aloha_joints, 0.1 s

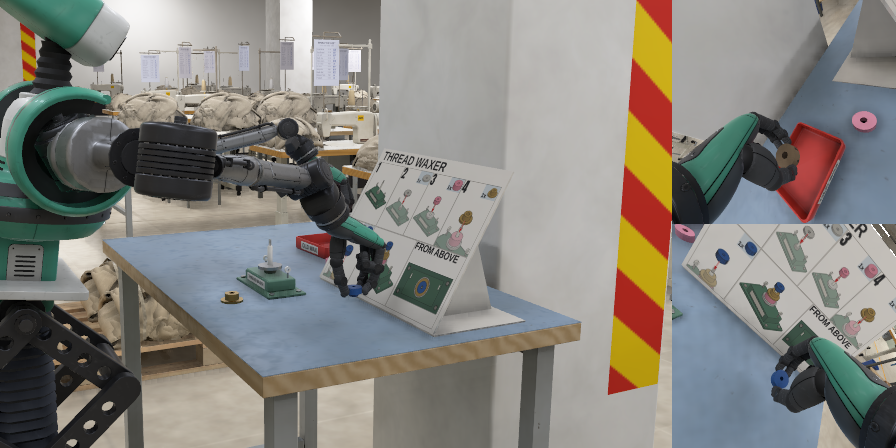R joints 124 82 -126 123 -117 50 -137, 484 -290 65, 1 -1 -100, 99 15 1, 21, tips 15 28 124, 24 64 126, 6 63 125, -10 41 61, -21 40 55. L joints 76 32 -49 59 67 -68 -12, 696 228 92, -1 -1 -100, -89 47 1, 30, tips 15 -24 124, 24 -68 125, 6 -70 125, -10 -43 56, -22 -42 51. Torso joints 237. Base. Camera -177 -1518 438, 45 88 -19, 89 -45 1
[1.326, 0.565, -0.860, 1.033, 1.166, -1.181, -0.203, 0.32, 0.015, -0.024, 0.124, 0.024, -0.068, 0.125, 0.006, -0.070, 0.125, -0.010, -0.043, 0.056, -0.022, -0.042, 0.051, 2.161, 1.423, -2.191, 2.145, -2.043, 0.868, -2.400, 0.22, 0.015, 0.028, 0.124, 0.024, 0.064, 0.126, 0.006, 0.063, 0.125, -0.010, 0.041, 0.061, -0.021, 0.040, 0.055, 0.237, 0.000, 0.000, 0.000]

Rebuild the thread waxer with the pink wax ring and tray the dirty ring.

[1.284, 0.556, -0.861, 1.013, 1.154, -1.128, -0.224, 0.16, 0.016, -0.041, 0.120, 0.023, -0.061, 0.123, 0.006, -0.062, 0.122, -0.010, -0.044, 0.055, -0.021, -0.041, 0.051, 2.161, 1.424, -2.191, 2.145, -2.042, 0.868, -2.401, 0.06, 0.016, 0.032, 0.123, 0.024, 0.060, 0.125, 0.006, 0.062, 0.125, -0.010, 0.041, 0.061, -0.021, 0.041, 0.055, 0.237, 0.000, 0.000, 0.000]
